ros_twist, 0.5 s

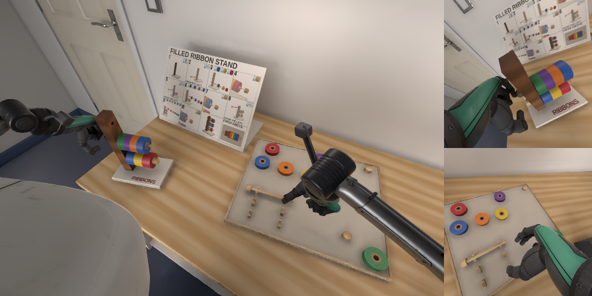R 486 -264 113, 10 42 -90, 43 -84 -34, 57, tips 15 11 125, 23 82 125, 6 83 125, -10 40 66, -21 39 59. L 560 318 137, -1 -18 -98, -100 5 0, 19, tips 17 -23 106, 17 -71 107, 7 -44 74, -10 -40 66, -21 -39 59. Base. Camera 178 -152 601, 67 17 -72, 20 -98 -4

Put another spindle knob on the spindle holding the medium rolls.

right_twist: {linear: {x: -0.047, y: -0.215, z: -0.023}, angular: {x: -0.61, y: 0.16, z: -0.12}}
right_gripper: {position: 0.057}
right_thumb: {thumb_x: 0.000, thumb_y: 0.000, thumb_z: 0.000}
right_index: {index_x: 0.000, index_y: 0.000, index_z: 0.000}
right_middle: {middle_x: 0.000, middle_y: 0.000, middle_z: 0.000}
right_ring: {ring_x: 0.000, ring_y: 0.000, ring_z: 0.000}
right_little: {little_x: 0.000, little_y: 0.000, little_z: 0.000}
left_twist: {linear: {x: 0.000, y: 0.000, z: 0.000}, angular: {x: 0.00, y: 0.00, z: 0.00}}
left_gripper: {position: 0.019}
left_thumb: {thumb_x: 0.000, thumb_y: 0.000, thumb_z: 0.000}
left_index: {index_x: 0.000, index_y: 0.000, index_z: 0.000}
left_middle: {middle_x: 0.000, middle_y: 0.000, middle_z: 0.000}
left_ring: {ring_x: 0.000, ring_y: 0.000, ring_z: 0.000}
left_little: {little_x: 0.000, little_y: 0.000, little_z: 0.000}
cmd_vel: {linear: {x: 0.000, y: 0.000}, angular: {z: 0.000}}
